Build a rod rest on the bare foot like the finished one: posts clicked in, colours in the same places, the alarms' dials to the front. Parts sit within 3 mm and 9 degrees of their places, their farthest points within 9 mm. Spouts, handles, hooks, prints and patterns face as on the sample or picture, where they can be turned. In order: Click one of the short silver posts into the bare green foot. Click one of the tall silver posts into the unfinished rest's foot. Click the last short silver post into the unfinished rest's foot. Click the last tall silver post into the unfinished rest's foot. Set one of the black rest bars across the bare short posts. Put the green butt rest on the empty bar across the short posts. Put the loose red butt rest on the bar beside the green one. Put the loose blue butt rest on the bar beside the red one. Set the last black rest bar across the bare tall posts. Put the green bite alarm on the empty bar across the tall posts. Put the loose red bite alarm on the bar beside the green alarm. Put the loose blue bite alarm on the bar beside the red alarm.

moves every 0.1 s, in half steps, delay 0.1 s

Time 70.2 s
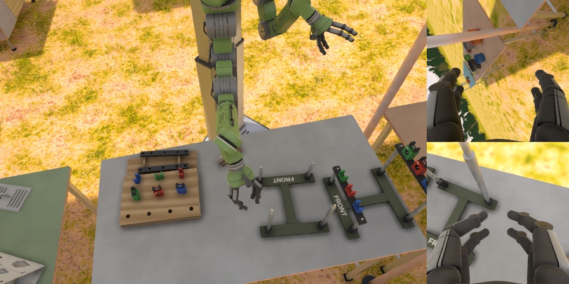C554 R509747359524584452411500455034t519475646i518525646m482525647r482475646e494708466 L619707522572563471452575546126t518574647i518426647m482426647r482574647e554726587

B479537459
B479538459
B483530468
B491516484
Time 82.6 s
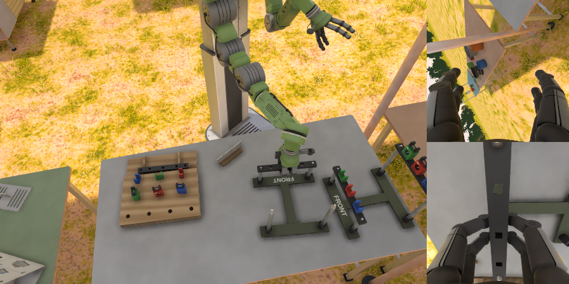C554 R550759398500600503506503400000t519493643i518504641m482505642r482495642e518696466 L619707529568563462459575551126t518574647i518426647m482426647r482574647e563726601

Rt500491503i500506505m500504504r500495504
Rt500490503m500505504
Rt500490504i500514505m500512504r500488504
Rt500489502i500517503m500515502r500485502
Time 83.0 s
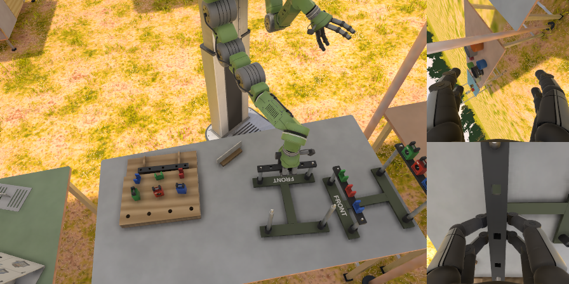C554 R550760397500600503506503400006t519486645i518507645m482508646r482491645e518695466 L619707528568563462459575552126t518574647i518426647m482426647r482574647e563726601

R499498502498500499500t500487501i500519501m500518501r500482501
Rt500489500i500514500m500514500r500486500
R499498502497500500500
R499498504496500499500
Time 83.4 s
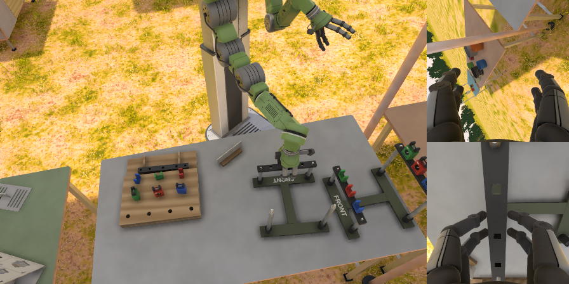C554 R550760397500600503506502400038t519473647i518526647m482526647r482474647e518696466 L619707528568563462459575552126t518574647i518426647m482426647r482574647e563726601

R499498504
Rm500500499
Rt500501500m500499500
Ri500499500r500501500
hold
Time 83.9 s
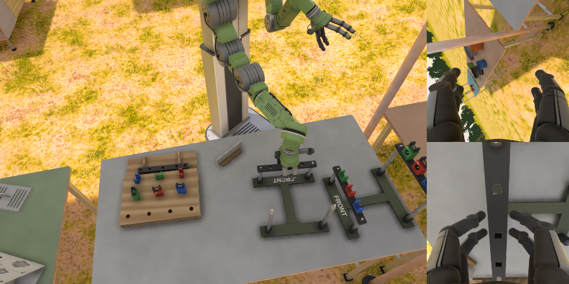C554 R550759397501600501506501400041t519472647i518529647m482528647r482471647e518697467 L619707528568563462459575552126t518574647i518426647m482426647r482574647e563726601

R500496503t500498500i500501500m500502500r500499500
R500476503t500494500i500505500m500506500r500495500
R499450502
R496434502m500504500
R490434503500504497500t500499500
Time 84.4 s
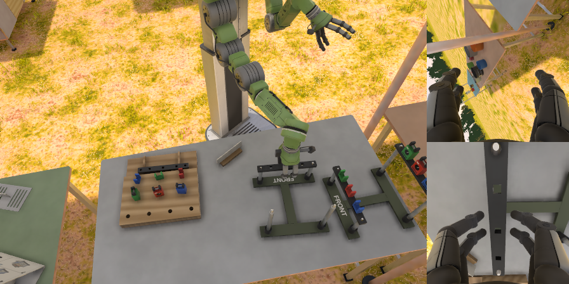C554 R550756397501600501506501400046t519469647i518530647m482531647r482470647e518695467 L619707528568563462459575552126t518574647i518426647m482426647r482574647e563726601

R464446505501508496500
R434458508501514496500
R410474510500520493500e449508522
R396484512500524490500e442516524
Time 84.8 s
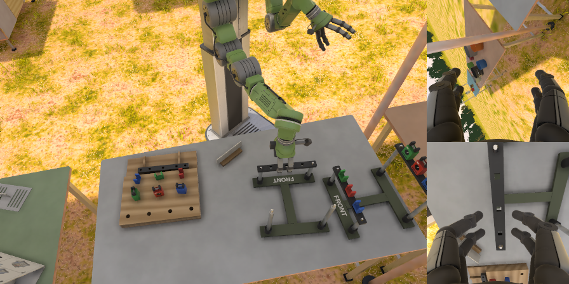C554 R543743398503600500500500400050t519467647i518533647m482533647r482467647e513690469 L619707528568563462459575552126t518574647i518426647m482426647r482574647e563726601

R389494515500526490500e440518527
R389500515500530490500e442516531
R391504516498532489500e444518531
R392506514497534488500
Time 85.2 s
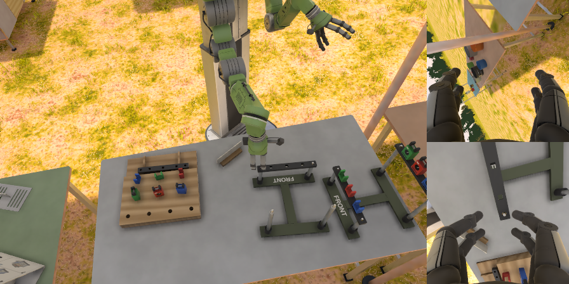C554 R521742400511599498481500402050t519467647i518533647m482533647r482467647e500694476 L619707528568563462459575552126t518574647i518426647m482426647r482574647e563725601

R394510515497534488500
R398510516496534489500
R401510516494534488500
R404512515494536488500
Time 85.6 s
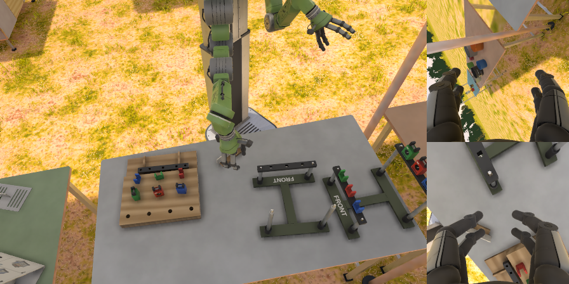C554 R498744403519598492457501410050t519467647i518533647m482533647r482467647e490698484 L619707528568563462459575552126t518574647i518426647m482426647r482574647e563725601

R404514515493536490500
R404514515492534491500
R402514514492534491500
R402516514490536490500
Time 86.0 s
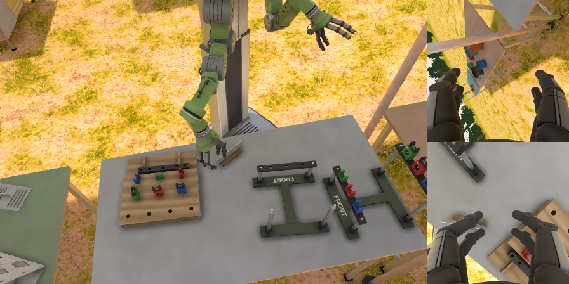C554 R478746405524595481436501423050t519467647i518533647m482533647r482467647e483702491 L619707528568563462459575552126t518574647i518426647m482426647r482574647e563725601

R402518514489536492500e475526524 Le500498500
R399518515489534494500
R396518512489534494500
R394518511489534494500
